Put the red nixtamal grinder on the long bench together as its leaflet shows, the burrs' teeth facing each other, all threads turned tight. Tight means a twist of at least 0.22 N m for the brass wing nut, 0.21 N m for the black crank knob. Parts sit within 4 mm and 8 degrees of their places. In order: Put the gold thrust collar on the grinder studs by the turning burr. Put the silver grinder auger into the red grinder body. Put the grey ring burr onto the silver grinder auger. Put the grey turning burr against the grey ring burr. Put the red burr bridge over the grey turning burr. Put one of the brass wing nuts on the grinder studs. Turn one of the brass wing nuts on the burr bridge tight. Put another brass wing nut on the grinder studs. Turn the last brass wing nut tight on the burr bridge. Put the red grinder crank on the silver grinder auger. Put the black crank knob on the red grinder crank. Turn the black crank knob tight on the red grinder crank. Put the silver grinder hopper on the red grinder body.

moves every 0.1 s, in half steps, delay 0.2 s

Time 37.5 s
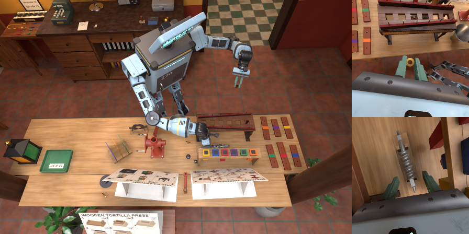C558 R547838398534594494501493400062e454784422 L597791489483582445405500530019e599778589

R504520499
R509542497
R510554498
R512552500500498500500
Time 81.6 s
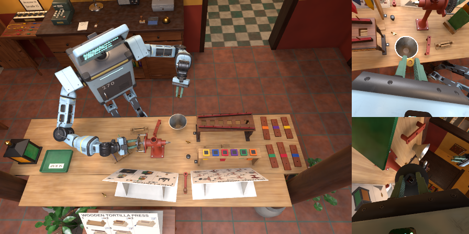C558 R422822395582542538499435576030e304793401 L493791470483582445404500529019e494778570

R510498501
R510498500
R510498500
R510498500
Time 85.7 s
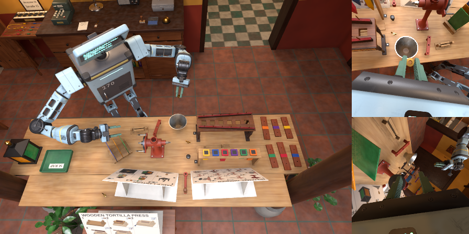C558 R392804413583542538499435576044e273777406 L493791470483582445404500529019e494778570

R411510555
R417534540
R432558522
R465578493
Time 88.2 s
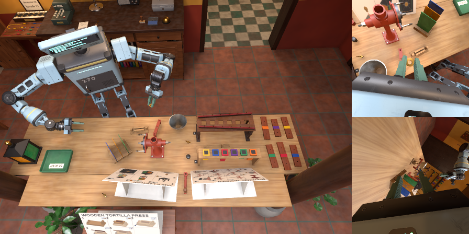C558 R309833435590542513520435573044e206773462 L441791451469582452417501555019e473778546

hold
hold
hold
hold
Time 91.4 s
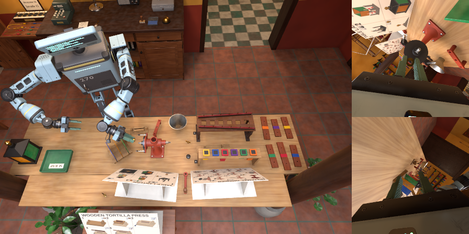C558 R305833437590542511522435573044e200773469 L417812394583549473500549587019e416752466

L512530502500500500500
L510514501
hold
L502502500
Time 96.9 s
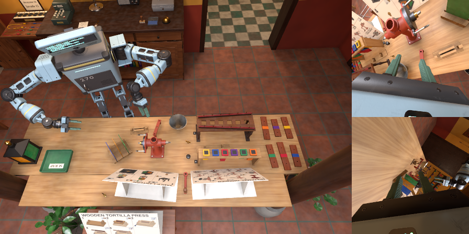C558 R305833437590542511522435573044e200773469 L437796436522585453427546550048e470748519

L537560560477486545500
L536570556477488543500
L531580549480490539500
L528586545483490534500
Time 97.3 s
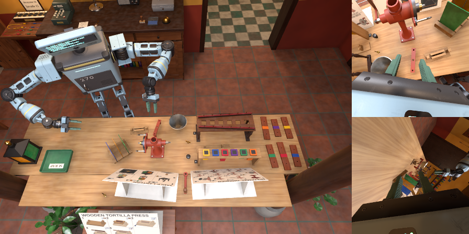C558 R305833437590542511522435573044e200773469 L445806449498580440410525536048e475754550

L525588538483490530500
L522584532486492526500
L514576516491496517500
L506566501495498509500
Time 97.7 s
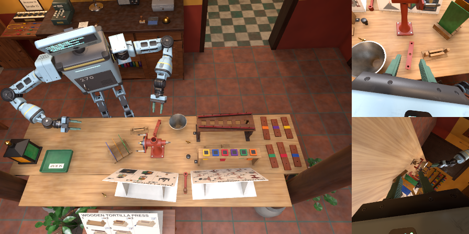C558 R305833437590542511522435573044e200773469 L451824458484569430404505527048e472754565

L499550492
L500534490
L499518492
L499508496
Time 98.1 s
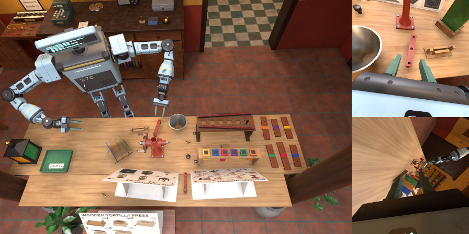C558 R305833437590542511522435573044e200773469 L452837458481566427403500525048e473758562

hold
hold
hold
L496514489
L489528478
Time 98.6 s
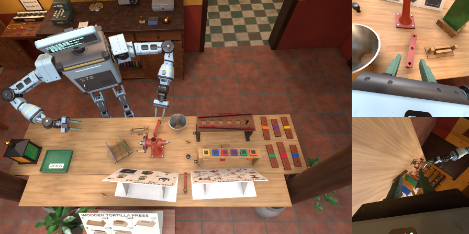C558 R305833437590542511522435573044e200773469 L452839458481566427403500525048e473759560

L486536474
L490536474498500498500e501526468
L493532479
L494526483
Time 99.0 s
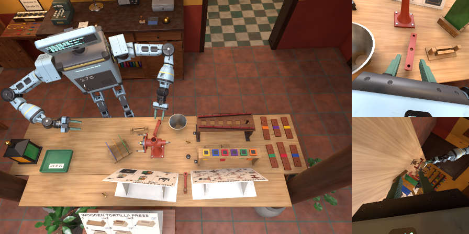C558 R305833437590542511522435572044e200773469 L450844454481566427403500525048e473763556

L496526489
L498522490
L499512494
L500504498
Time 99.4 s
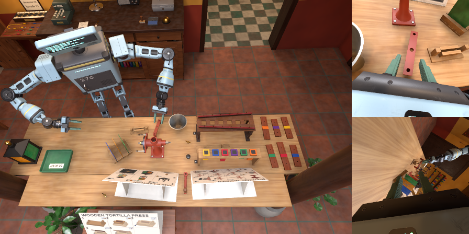C558 R305833437590542511522435573044e200773469 L449850450481565427403500525048e473768551

hold
L500500500500500500460
L500500500500500500460
L500500500500500500460
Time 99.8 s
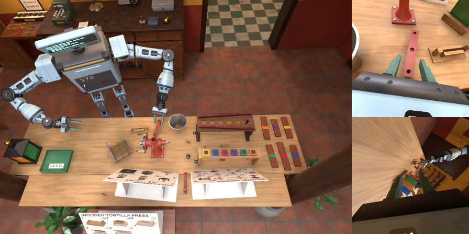C558 R305833437590542511522435573044e200773469 L449852450481565427403501525048e473769550

L500500500500500500469
hold
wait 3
L500480500
L500456500502500500500
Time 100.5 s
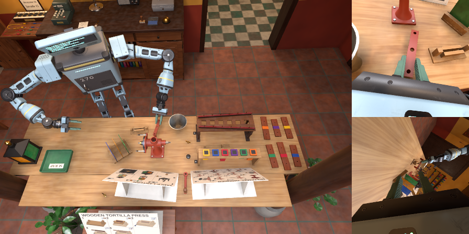C558 R305833437590542511522435573044e200773469 L449852449481565427403501525023e473769550

L501430496
L500418498500502500500
L498416498502506500500
L499422496502510498500
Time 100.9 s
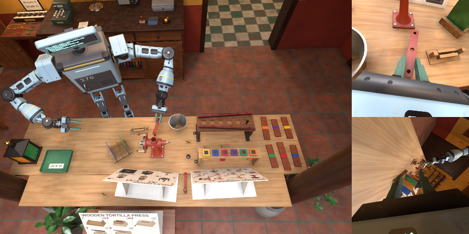C558 R305833437590542511522435573044e200773469 L449844449482566428403500525023e474764551

L499422494504514499500
L498412490507518497500
L496406487509524495500
L496414483513532494500e504478476
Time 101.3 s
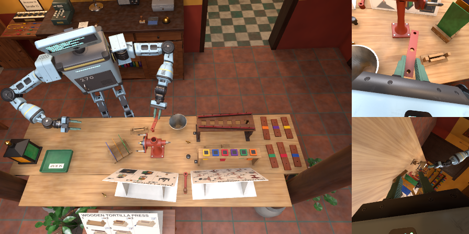C558 R305833437590542511522435573044e200773469 L449827449478569431405501531023e474757555

L499438482515536492500
L499478482515536492500
L498512486515530494500
L500518488509520495500
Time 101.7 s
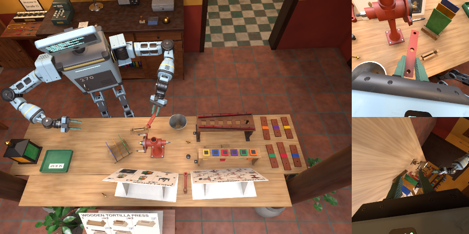C558 R305833437590542511522435573044e200773469 L448810446468577444414502552023e474753551

L501512494505512497500
hold
hold
hold
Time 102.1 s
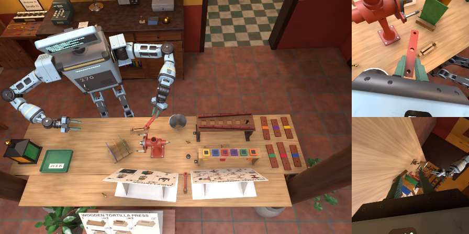C558 R305833437590542511522435572044e200773469 L448813443462582457425500566023e475753542

B496499495
B489497485
B479495471
B469493459
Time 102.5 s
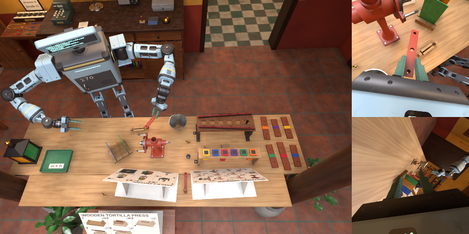C558 R304833437590542510523435572044e199773470 L447813443462582458425500567023e474753542

B461492448
L497496504 B454491439
B448490432
B444490427
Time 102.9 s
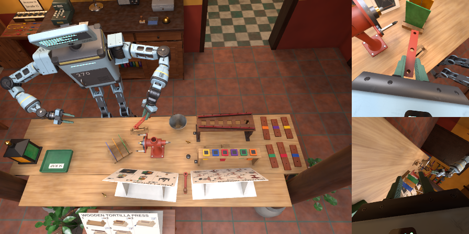C558 R284833454591542498532435569044e187773496 L426813441457582463435500576023e468753536

B442490424
B442490423
B444490424
B447490428
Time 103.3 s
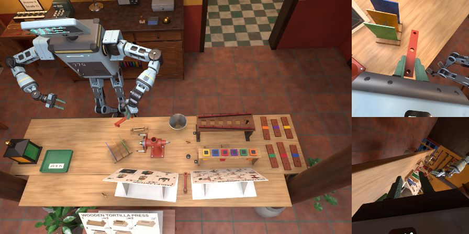C558 R257833488588542478546435560044e171773549 L393813444450582473453500588023e455753527

B451491435
B457492443
B465493453
L503500496500500502500 B473494464
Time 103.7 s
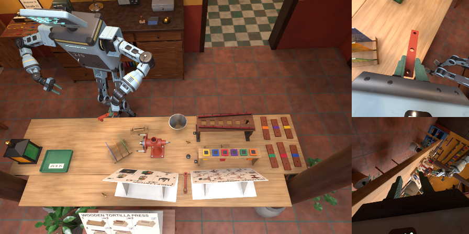C558 R239833525582542460558435549044e167773603 L362813453445582484472500596023e440753521

B482496476
B492498488
hold
hold
